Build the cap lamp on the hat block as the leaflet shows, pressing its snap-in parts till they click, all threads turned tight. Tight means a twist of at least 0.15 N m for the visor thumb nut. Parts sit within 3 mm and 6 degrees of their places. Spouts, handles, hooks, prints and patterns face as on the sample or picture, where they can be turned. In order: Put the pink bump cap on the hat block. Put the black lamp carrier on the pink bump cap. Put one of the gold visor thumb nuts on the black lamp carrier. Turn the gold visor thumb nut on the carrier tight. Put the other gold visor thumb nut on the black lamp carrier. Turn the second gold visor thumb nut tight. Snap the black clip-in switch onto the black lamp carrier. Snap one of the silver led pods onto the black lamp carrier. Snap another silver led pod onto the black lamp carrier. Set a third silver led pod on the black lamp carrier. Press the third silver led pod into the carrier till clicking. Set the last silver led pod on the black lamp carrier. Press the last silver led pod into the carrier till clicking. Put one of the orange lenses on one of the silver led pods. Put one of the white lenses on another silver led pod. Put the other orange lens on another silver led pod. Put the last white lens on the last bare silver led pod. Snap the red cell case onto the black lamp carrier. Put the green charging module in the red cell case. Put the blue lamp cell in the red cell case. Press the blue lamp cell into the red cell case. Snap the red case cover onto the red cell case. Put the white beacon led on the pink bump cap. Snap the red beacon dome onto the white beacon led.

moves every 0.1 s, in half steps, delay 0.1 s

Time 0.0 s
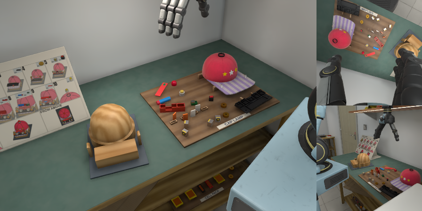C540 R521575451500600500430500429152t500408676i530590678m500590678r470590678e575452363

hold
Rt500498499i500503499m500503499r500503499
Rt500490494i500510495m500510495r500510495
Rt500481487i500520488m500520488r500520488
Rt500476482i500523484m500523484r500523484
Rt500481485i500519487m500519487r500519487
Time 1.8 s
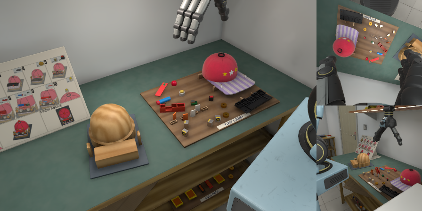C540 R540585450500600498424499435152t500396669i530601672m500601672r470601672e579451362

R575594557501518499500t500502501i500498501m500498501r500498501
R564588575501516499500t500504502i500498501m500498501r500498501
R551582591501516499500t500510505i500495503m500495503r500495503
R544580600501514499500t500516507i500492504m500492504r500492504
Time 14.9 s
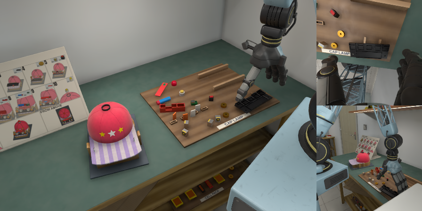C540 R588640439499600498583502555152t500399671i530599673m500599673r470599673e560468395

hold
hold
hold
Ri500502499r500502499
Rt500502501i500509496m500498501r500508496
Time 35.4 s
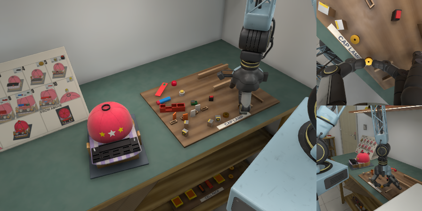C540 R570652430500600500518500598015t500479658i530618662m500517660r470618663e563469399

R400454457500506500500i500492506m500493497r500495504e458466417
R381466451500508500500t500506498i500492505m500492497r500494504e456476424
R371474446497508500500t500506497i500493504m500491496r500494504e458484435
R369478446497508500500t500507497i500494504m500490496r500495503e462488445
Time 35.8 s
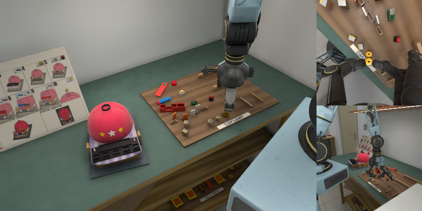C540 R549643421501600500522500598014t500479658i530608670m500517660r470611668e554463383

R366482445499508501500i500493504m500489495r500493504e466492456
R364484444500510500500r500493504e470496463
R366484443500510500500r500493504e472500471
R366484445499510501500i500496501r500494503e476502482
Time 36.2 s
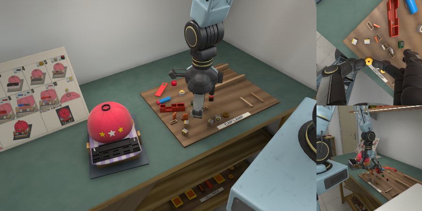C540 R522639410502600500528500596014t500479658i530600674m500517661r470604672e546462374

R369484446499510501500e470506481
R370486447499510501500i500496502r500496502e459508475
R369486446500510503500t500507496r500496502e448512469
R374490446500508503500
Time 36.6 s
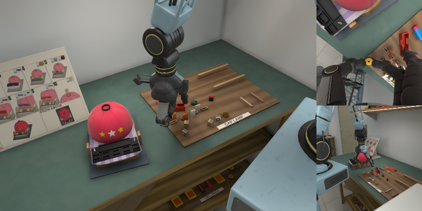C540 R496636399502600500534500594014t500479658i530596676m500517661r470598675e538464368

R391500453499506501500
R416512465
R449522481
R476524492
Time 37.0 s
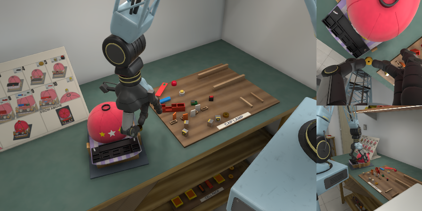C540 R475637390502600499537500593014t500479658i530595677m500517661r470596676e527468364

R495516497
hold
hold
hold
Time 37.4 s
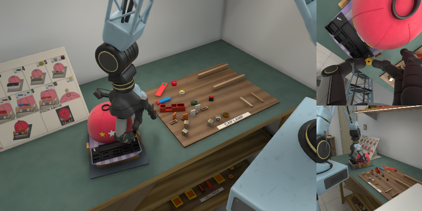C540 R473640389502600499537500593014t500479658i530595677m500517661r470596676e525469364

hold
R500506500501500501500
R501512501
R501516501503500500500
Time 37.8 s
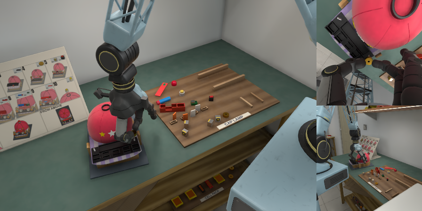C540 R473640389501600500537500593014t500479658i530595677m500517661r470596676e525470365

R501514501
R501512499
R501508501
R501506501
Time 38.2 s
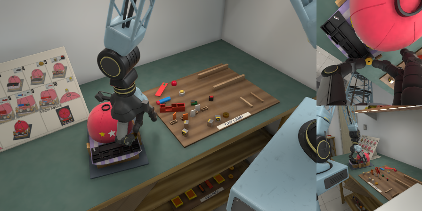C540 R473643389501600501537499593014t500479658i530595677m500517661r470596676e523471364

R500504500
hold
hold
hold
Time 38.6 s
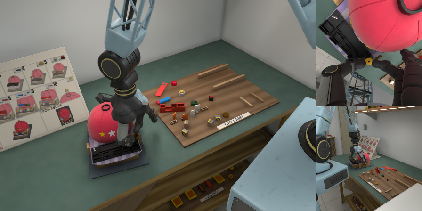C540 R473644389501600501537499593014t500479658i530595677m500517661r470596676e522472365

R500502500
R500506500
R500508500
R500506500500504500500
R500504500500524500500
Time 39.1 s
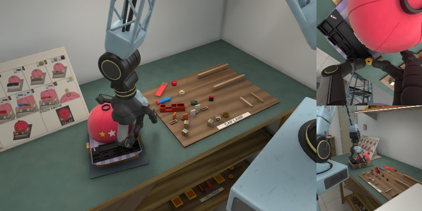C540 R473645389501600501537499593014t500479658i530595677m500517660r470596676e521472365

R500502500500548500500
R500502500500576500500
R500502500500594500500
R499502499500592500500
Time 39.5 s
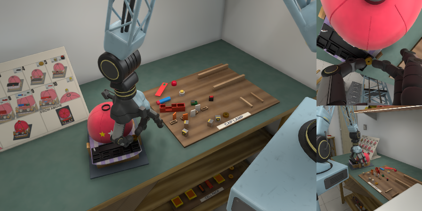C540 R474645389501600500576499565014t500479658i530595677m500517660r470596676e518473360

R499502499500576500500
R500502500500544500500e494504490
R500502500500518500500
hold
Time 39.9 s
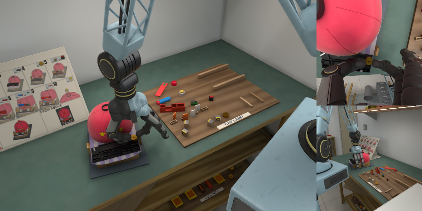C540 R473645389501600500594499535014t500479658i530595677m500517660r470596676e517473356

hold
Rt500505497m500492497r500499500
R500500500t500502499m500497499
R500496500t500499500m500501500r500501500
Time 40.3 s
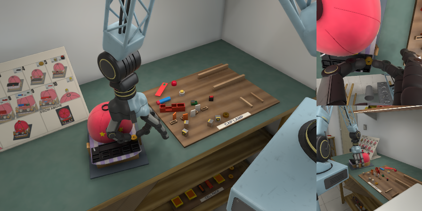C540 R473645389501600500594499534014t500479659i530595677m500517660r470595676e517473356

R500492500r500501500
R501488499497494503500t500498500
R500486494497486505500t500497500i500510495m500504500r500509495
R502490490494472511500t500498500i500517491r500516490e530486527
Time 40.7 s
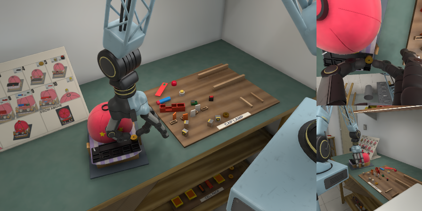C540 R473643388500600499592501538017t500477658i530597676m500518660r470598675e520471357

R499492484489460515500i500521487r500516490e533488537
R501494483486454518500i500518487r500518488e534490547
R501498483488454519500r500514490e534494553
R501500483488454519500i500508494r500509493e529500557
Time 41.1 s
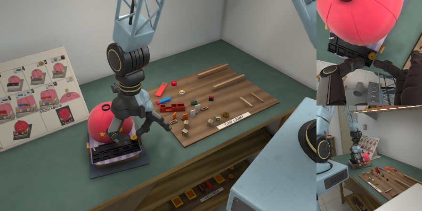C540 R473642385490599490576514563021t500476658i530620661m500521660r470621661e526469365

R501506486488460516500e521506554
R500516497491476511500t500501500i500502498r500502498e505514544
R497522500i500501499
R487514488i500503497
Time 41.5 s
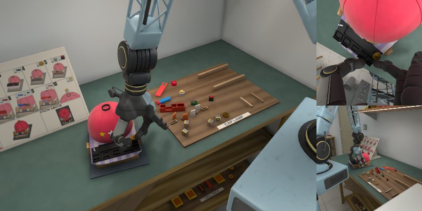C540 R473644383485597482562523575019t500477658i530622660m500519658r470623659e527471373

R473508470r500502498
R467506463m500503504r500503497
R472502466m500504504
R486492481m500504504
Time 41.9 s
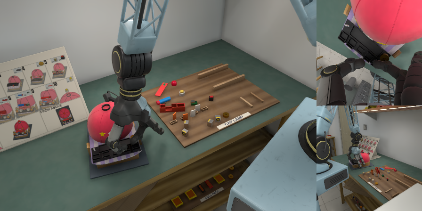C540 R469644377486597482562523575021t500477658i530622659m500522660r470622659e525471369

R503486500
R525490528m500499501
R536498543m500498499
R526514536m500498498
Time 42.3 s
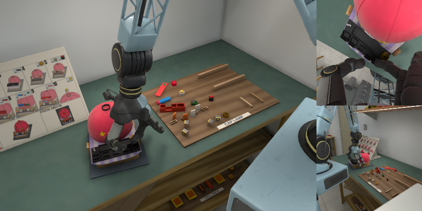C540 R472642381485597482562524575022t500477658i530622659m500522662r470622659e528470371

R506522513
R487516488
R473508470m500502503
R465506461m500503504
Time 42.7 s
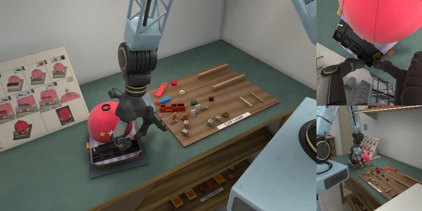C540 R471644381485597482562524575018t500477658i530622659m500519657r470622659e526471372

R471502464m500504505
R484492479
R503486500499498501500m500501503
R525488528m500499501
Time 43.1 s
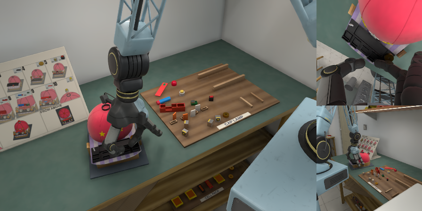C540 R468643377486597482562523575022t500477658i530622659m500523662r470622659e525471368

R536498543m500498499
R525514534m500498498
R505522512
R487514488
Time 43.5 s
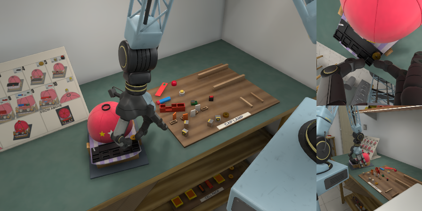C540 R473644383485597481561524575019t500477658i530622659m500519659r470622659e528471372

R472508471
R464506462m500503504
R468502467
R483492481m500502504
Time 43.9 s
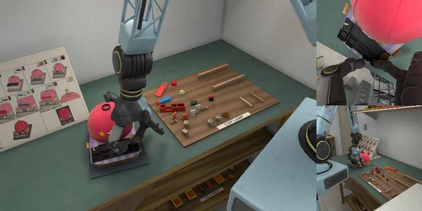C540 R469644377486597482562523575021t500477658i530622659m500522660r470622659e524472369

R501484501m500501502
R524488527m500499501
R534498542m500499499
R525514534
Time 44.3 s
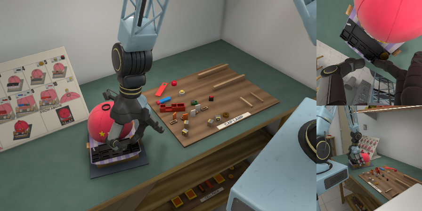C540 R472642381485597482562524575022t500477658i530622659m500522662r470622659e528470371

R506520513
R487514488
R473508470m500502502
R464508462m500502503
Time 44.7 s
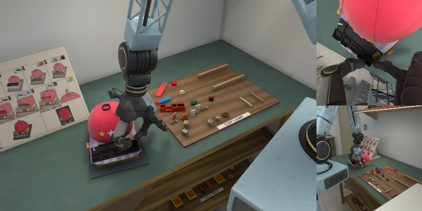C540 R472644381485597482562524575020t500477658i530622659m500520659r470622659e526471372

R468502467m500502503
R483490481
R501484501
R524488527m500499500
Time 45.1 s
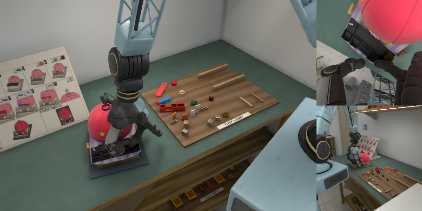C540 R468643377486597482562523575022t500477658i530622659m500523661r470622659e525471368

R534498542m500499499
R525514534m500499499
R506522513m500499499
R487516488
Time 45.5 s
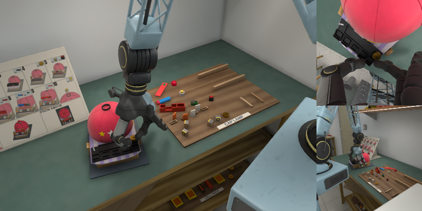C540 R473644383485597481562524575019t500477658i530622659m500519658r470622659e527471373

R473508470
R464506462m500502504
R468500467m500502504
R483490483
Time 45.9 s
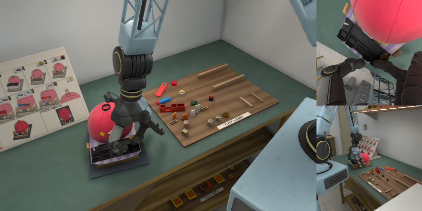C540 R469644377486597482562523575021t500477658i530622659m500522660r470622659e524472369

R501484501
R524488527
R535494539m500499499
R525500528
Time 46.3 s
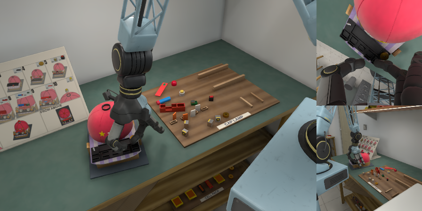C540 R472642381485597482561524575021t500477658i530622659m500522661r470622659e528470370

hold
hold
R500500500m500500499
hold
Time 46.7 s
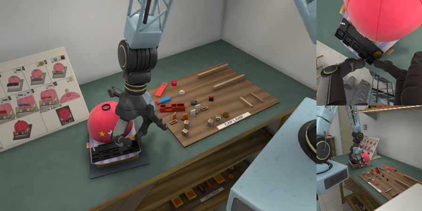C540 R473642382485597481561524575020t500477658i530622659m500521660r470622659e528470371

hold
R500512506500502500500
R498522507
R488518495
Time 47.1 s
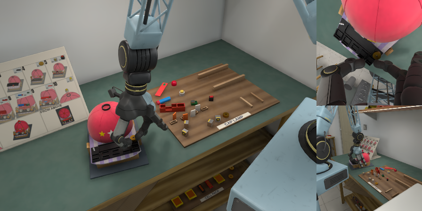C540 R473644383485597481562524575019t500477658i530622659m500519657r470622659e527471373

R476506476m500502503
R464504465
R465504467m500501504
R480494480
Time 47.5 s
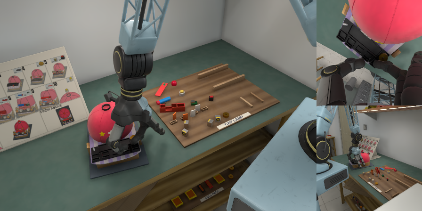C540 R469644378485597482563523574021t500477658i530622659m500521659r470622659e524472369

R499486496
R520488522
R536494540m500499499
R529510539m500499498
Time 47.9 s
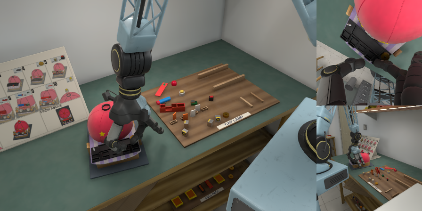C540 R472642381485597482562524575021t500477658i530622659m500522662r470622659e527470370

R512522519
R491518492
R475508474
R464506462m500503504
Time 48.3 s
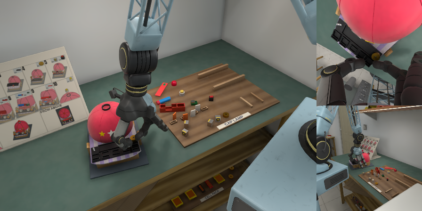C540 R472644381485597482562524575019t500477658i530622659m500519657r470622659e526472372

R468504464m500503505
R483494478
R499486496m500502503
R520488520
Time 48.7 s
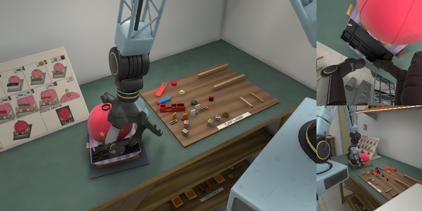C540 R468643377486597482562523575022t500477658i530622659m500523662r470622659e525471368

R535496539m500499499
R529512536m500498498
R510522520
R491516492
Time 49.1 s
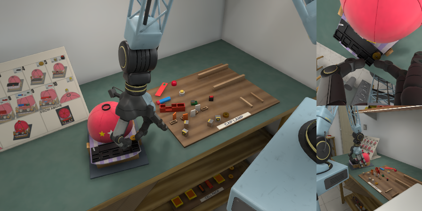C540 R473644383485597481562524575018t500477658i530622659m500519658r470622659e527471373

R475508474
R465506464m500502504
R468504464m500503505
R483494478
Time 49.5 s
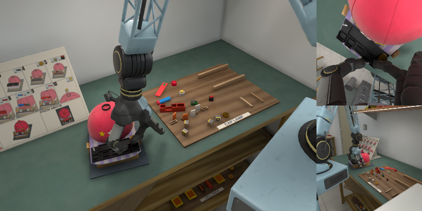C540 R469644378485597482562523575020t500477658i530622659m500521659r470622659e524472369

R498486494
R519488521m500500501
R536496540m500499499
R530512537
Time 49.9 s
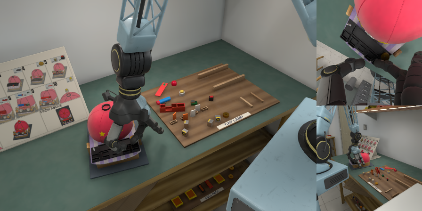C540 R471643380485597482562523575022t500477658i530622659m500523662r470622659e526471368

R512520519m500499498
R491516492m500499499
R475508474m500502502
R464506462m500502504
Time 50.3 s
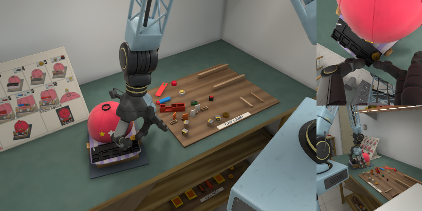C540 R472645381485597482562524575019t500477658i530622659m500520658r470622659e526472372

R464504465
R480494480m500502504
R497486497
R519486521
